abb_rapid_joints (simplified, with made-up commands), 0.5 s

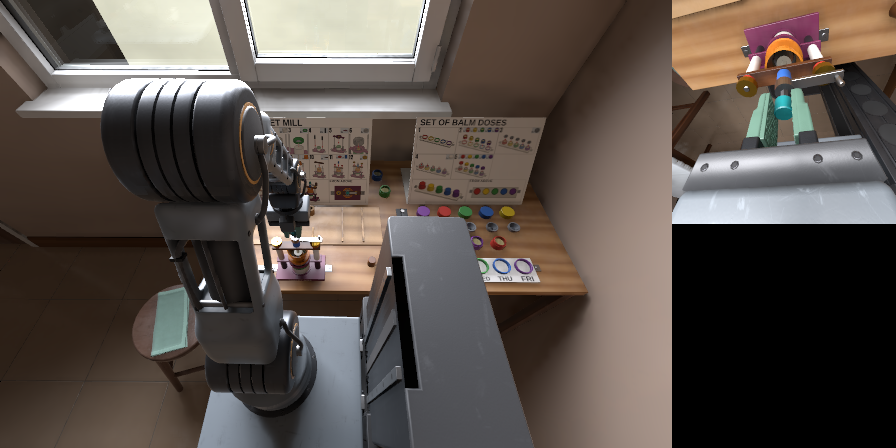R joints 90 11 134 0 35 0, 59 -317 948, 0 0 -100, -100 -1 0, 19. Torso joints 529. Base. Head -89 54. Camera -58 94 1547, 1 -58 -81, -100 -2 0
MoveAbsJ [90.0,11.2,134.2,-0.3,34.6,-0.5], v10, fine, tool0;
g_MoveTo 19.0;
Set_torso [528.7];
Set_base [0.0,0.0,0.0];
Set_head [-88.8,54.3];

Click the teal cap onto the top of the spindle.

MoveAbsJ [90.1,13.2,134.5,-0.3,32.3,-0.5], v30, fine, tool0;
g_MoveTo 9.2;
